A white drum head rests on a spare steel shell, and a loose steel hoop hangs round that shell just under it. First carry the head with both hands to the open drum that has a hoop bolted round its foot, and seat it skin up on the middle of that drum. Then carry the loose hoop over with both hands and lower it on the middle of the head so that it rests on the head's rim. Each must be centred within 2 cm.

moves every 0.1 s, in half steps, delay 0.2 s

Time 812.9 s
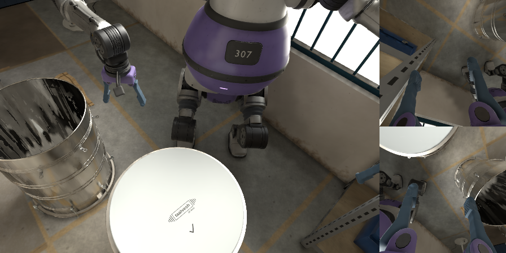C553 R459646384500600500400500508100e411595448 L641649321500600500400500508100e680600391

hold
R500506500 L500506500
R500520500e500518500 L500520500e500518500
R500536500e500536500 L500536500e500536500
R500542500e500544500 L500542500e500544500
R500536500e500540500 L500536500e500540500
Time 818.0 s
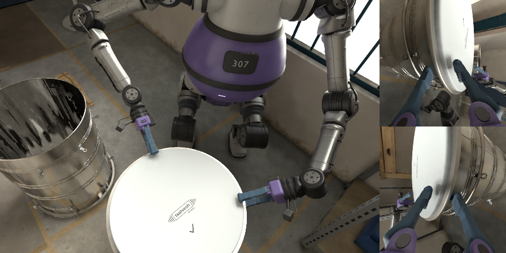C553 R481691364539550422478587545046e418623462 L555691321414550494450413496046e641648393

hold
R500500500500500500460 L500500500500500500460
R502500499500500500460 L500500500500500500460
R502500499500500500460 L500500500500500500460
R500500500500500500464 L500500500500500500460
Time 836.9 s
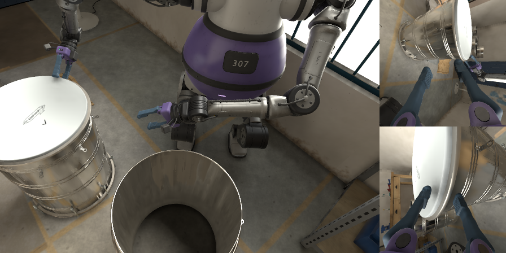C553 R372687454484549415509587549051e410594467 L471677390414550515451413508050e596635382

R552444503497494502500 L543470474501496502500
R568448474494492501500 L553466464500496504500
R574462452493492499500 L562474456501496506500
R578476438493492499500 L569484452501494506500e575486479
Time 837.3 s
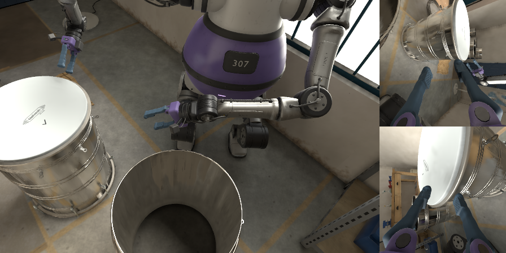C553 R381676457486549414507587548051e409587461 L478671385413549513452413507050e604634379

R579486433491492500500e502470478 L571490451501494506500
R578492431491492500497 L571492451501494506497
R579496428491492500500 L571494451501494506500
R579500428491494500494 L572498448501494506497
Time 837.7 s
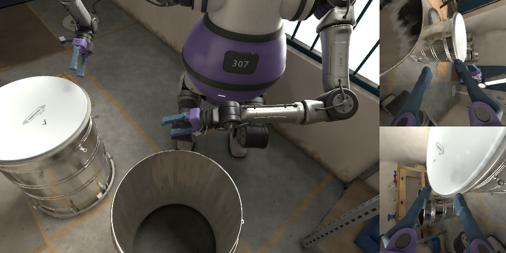C553 R399671444490544411505590544051e409579453 L494667375411544509456410504050e620631374

R577500429491494500500 L573498450500494504500
R576500430491494500496 L571498451500494504496
R577500429493494499500 L571500451501494506500
R577502429493494499496 L573502450501494506496
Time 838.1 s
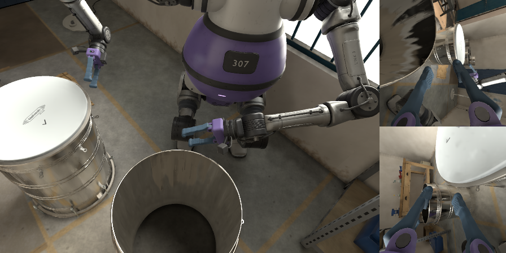C553 R416671429494538408502592538041e409576451 L511666364409541504459409502041e637628374

R576504430493494499500 L573502450499494507500
R575506428493492499497 L570504449498494505497
R575508428493492499500 L570508449500494504500
R574510431493490499496 L571510451501494506496
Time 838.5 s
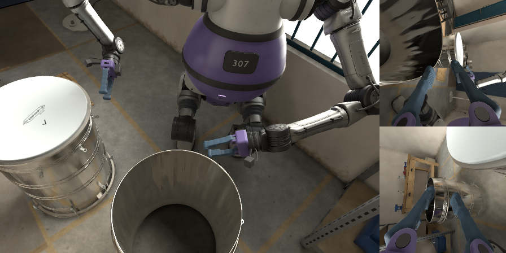C553 R433672413497533406501594533034e409578453 L527667353407536500464407500034e650633382

R574514431493488499500 L569514452499494507500e530516534
R573518429493486499497 L567520451498494505497
R570524429495484498500 L564526450498492505500
R568530430497482499497 L562536451500492504497
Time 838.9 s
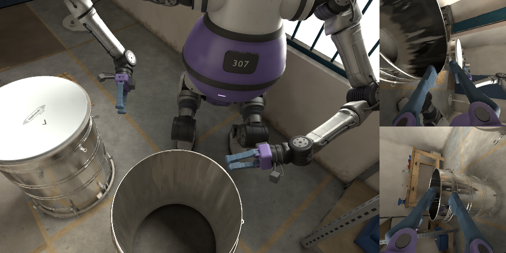C553 R450674397504527404499596527027e409588459 L543669342405532496468405498027e658637390

R563540433497476499500 L555550455500494504500
R556554437500470500500 L545562461500496504500
R544566443503466501500 L534576470500496504500
R534574454503466501500 L523586476499496503500
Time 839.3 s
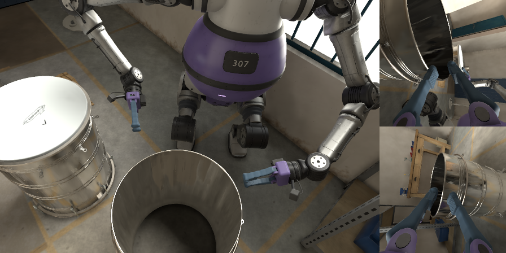C553 R465682382519524405495597523024e412606465 L556679332405529491471404497023e659641396

R525580463503470501500 L516590480499496503500e446526498
R519578469504474500500 L511586482
R513570479504482500500 L505574488
R508560486503490501500 L501562493499498498500
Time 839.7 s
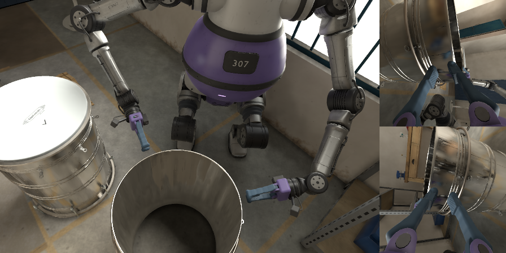C553 R473698372541524412489597522024e417622463 L562698326404526489475403497023e649648397

R507546492 L501548497
R503532494501498502500 L499534498
R502516499 L499516498
L499504498
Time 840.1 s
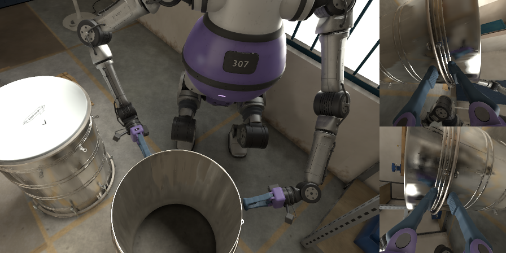C553 R475710369547526416488597522024e422631457 L562710325404526488475403497023e636651395

R498500501
hold
R499502498 L498502501
R504506491 L490506499
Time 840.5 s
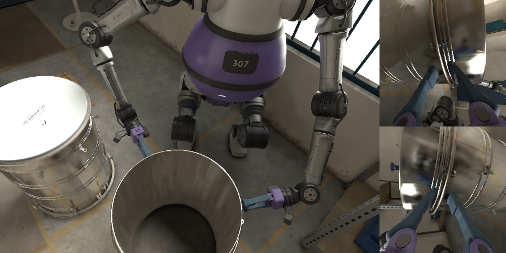C553 R474711369547526416487597523024e423633456 L562711325404526488474403497023e634650394

R506510483500500500497 L479510496501498502497
R507510480 L476510495
R510508481 L477510497
R508506486 L482506496
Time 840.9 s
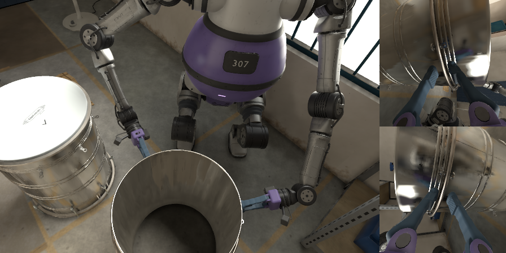C553 R475713366547526416487597523021e424634455 L559713324404525487475403496023e630650393

R506504490500502500494 L486504499499500498494
R502502492 L491502500
R503502496 L496502500
R502502495 L496502500
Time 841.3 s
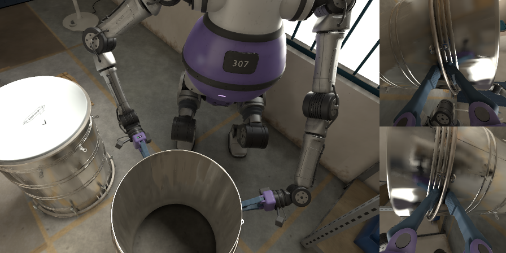C553 R477714363547526416487597522015e426637453 L555714324404526487475403497014e624649391

R503502494 L493502499
R503500494
R503500494502500499486 L493500499502502499486
hold
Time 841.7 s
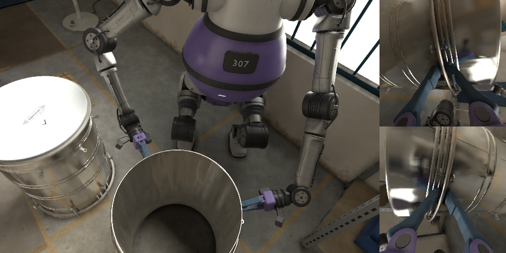C553 R477714363547526415487597522014e427637453 L555714324404526487474403497014e624649391

L494500501500500500500
hold
hold
hold
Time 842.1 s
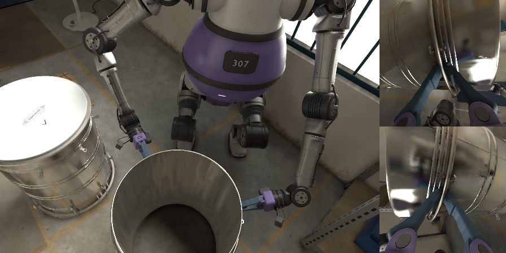C553 R477714363547526415488597523007e427637453 L555714324404526487475403497007e623649391

R502492499498500501500 L497494502498500501500
R504480500497500502500 L497482504
R505464502495498503500 L498464505497502502500
R504452503 L497450506e557502516
R504440503495498503500 L496438505e561496511
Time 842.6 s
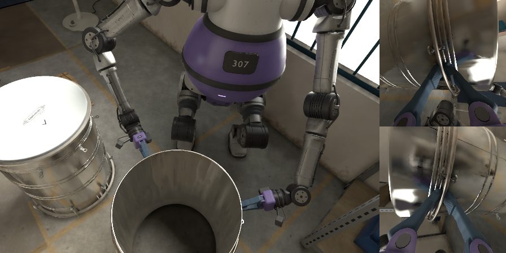C553 R477712363546526415488597523007e426636454 L555713324404526487474403497007e627650393

R503428498 L497428504497502504500e558492509
R503424498 L497422504e554488506
R503422498 L497422502495502503500e548484503
R502422499495498503500 L497422502e543480499
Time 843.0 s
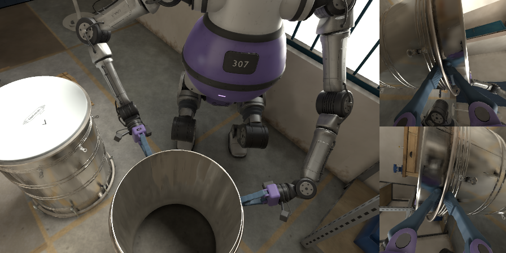C553 R477700364546525415488597522007e421629457 L555700324404525487475403498007e640650396

R502426499493498504500 L497424502e538478495
R503432498 L497432499
R503442498 L497444499497502502500
R502456499496498505500 L498456501
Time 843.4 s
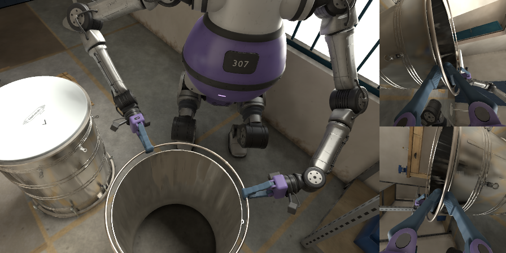C553 R477684364546524415488597521007e416619460 L555684325404524486476403499007e650646395

R499468498 L503468498
L503482498496500500500
R498494501
hold
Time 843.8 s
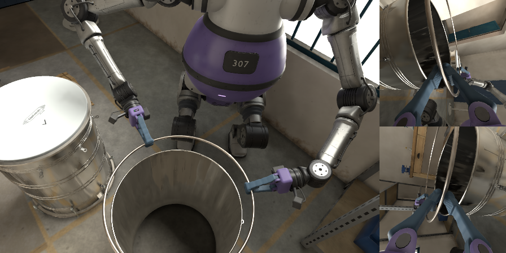C553 R478674363547524415487597520007e413612461 L554674325404523487477403499000e654643394

hold
R487498514499502503500 L488500507
R473500529500502504500 L470500517498502497500
R458500544501504506500 L455498530499506494500
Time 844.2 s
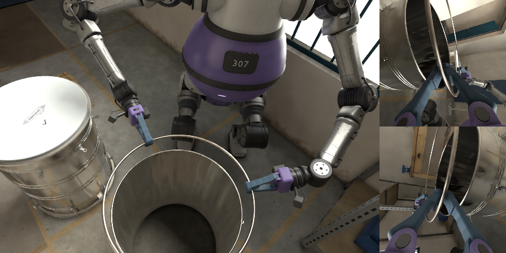C553 R478674363547523415487597519007e413612461 L554674325404523487477403500000e655643395

R446500555503506505500 L441498538499506494500e486494483
R434500567503506505500 L427498545499508494500e479492479
R429500574503506505500 L418498550499508494500e470492475
R426500576506508506500 L416498554498508492500
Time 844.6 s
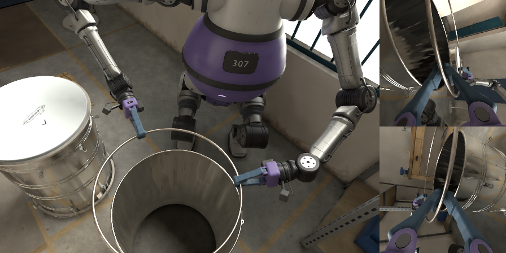C553 R469674372543527414486596523007e410600461 L544674331404526490474404500000e652642393

R426500576506508506500 L417498556498510492500
R427500578504508507500 L417496556498510492500
R426502580506508506500 L415498557498508492500
R426502580506508506500 L415498557498508492500e443472459
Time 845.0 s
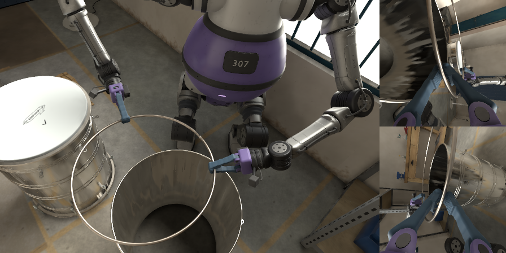C553 R453674389537532413486595529007e408582456 L525674343405531496469405501000e644641387

R428500579506508506500 L418498558498510492500e437464457
R428500579506508506500 L419498559498510492500
R429500581503508505500 L419498559498508492500
R431502585505508504500 L420498561498508492500
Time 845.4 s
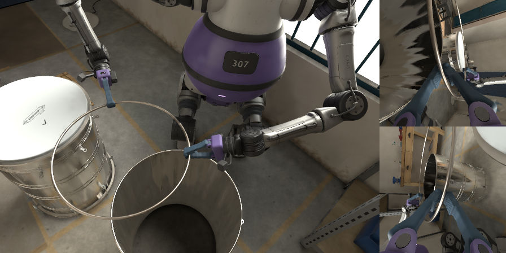C553 R437674407531538413486593535007e409574452 L505674356407537502463407503000e631635378

R433502585506508506500 L422498562496510493500e408442471
R432500584506506506500 L423498564496510493500e407450485
R433502585506506506500 L423498564496508493500e415484508
R437502581506506506500 L427500562496506493500e426508523
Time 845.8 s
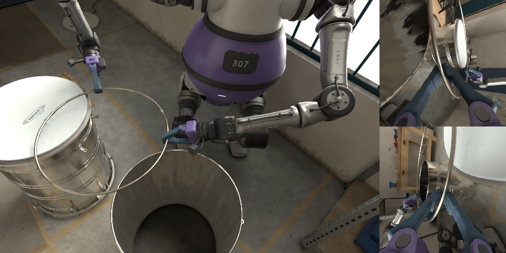C553 R421674425524542413487591541007e409574452 L486674370409542508459409505000e612625371

R442504576505506504500 L433502556497506495500e433512528
R448504563503504505500 L443502546497506495500e440508529
R458506551503504505500 L454504537e450504526
R469506538 L467506527e463504521
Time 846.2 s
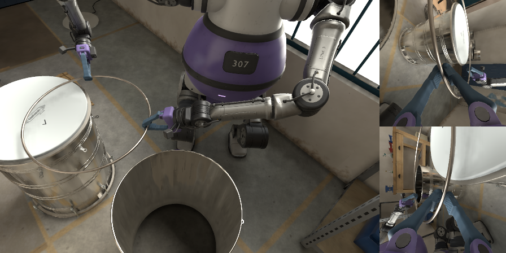C553 R407675443520547414489588545007e409578454 L469675385412546512455411508000e594625375

R476506527 L478506519497502499500e477504515
R487504514 L490502506
L499500498
hold
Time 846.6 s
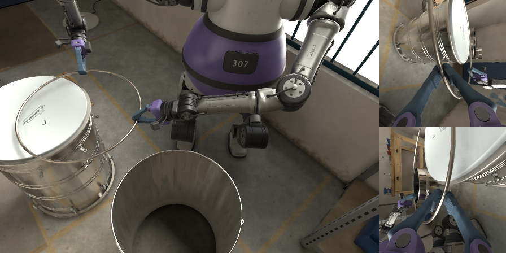C553 R399676451518548414489588547007e409583458 L461676392413548514453412509000e585626380

hold
R497514502501498502500 L499514494499500498500e498510508
R492528502503498501500 L495528496501500497500e493522520
R494528501503498501500 L497530495501500497500
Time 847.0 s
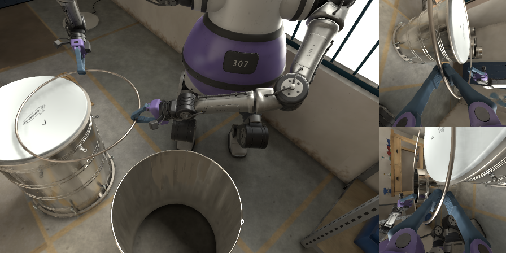C553 R399677452518549414489587547007e409583459 L460676393413548514453412509000e585626381

R496522500503500501518 L500524496499500498500
R497512504 L502514492499500498500
R499504503
hold
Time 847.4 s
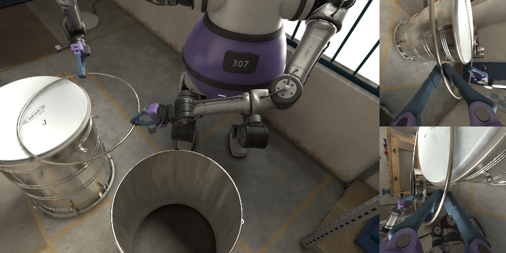C553 R397682452519550415491587549013e409587461 L459682393414549515451413508000e583630385

R503502498
R511502499500506500500
R523504501500512500500
R535506501500518500500
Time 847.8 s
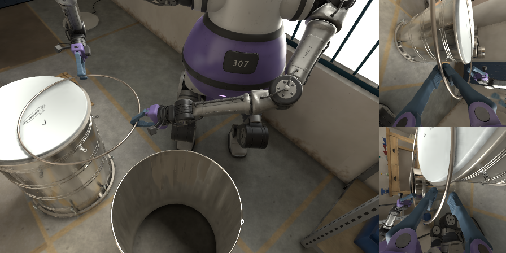C553 R398683452518550415490587549025e409587461 L459682392414550515451413508000e583630385

R546506500500524500500
R555506497500530500500
R562504495500534500500
R562500493500534500500
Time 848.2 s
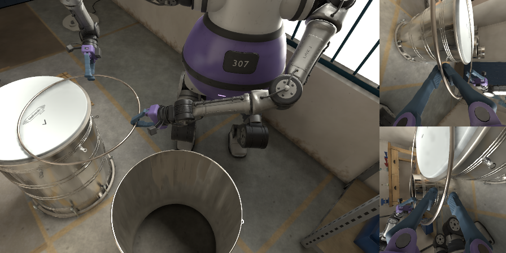C553 R407684452504550414498587550025e409587461 L459682392414550515451413508000e583630385

R563498490500534500500
R563498485500536500500
R561498482500536500500
R559498478500534500500
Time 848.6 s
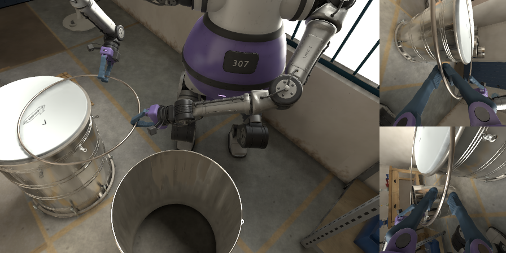C553 R421684451480550416512586549025e409588462 L459682392414550515451413508000e583630385

R559498474500534500500
R556498469500534500500
R552498466500534500500
R547498465498534501500
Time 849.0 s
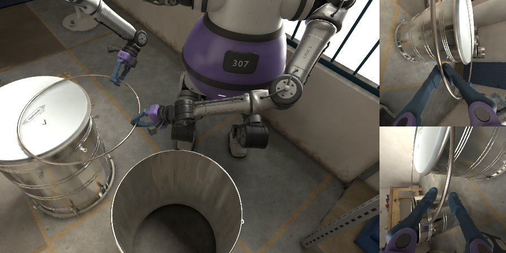C553 R434684445457551425525586544025e410594465 L459682392414550515451413508000e583630385

R542498465497530499500
R537498468499526498500
R528498473500522500500
R521498479500516500500
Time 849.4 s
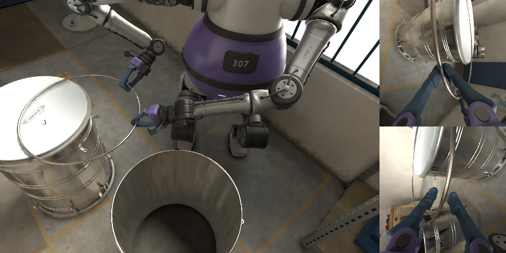C553 R444683438440550438535586536025e413606471 L459682392414550515451413508000e583630385

R514500483500510500500
R507500492
hold
hold
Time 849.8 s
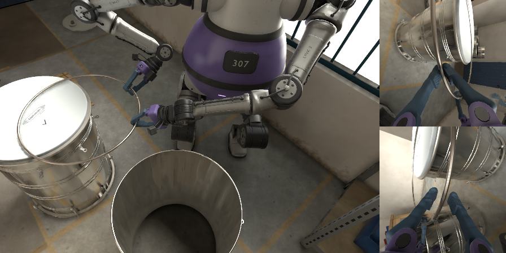C553 R448683433433550445539586532025e416615473 L459682392414550515451413508000e583630385

R500500500500500500476
hold
hold
hold
hold
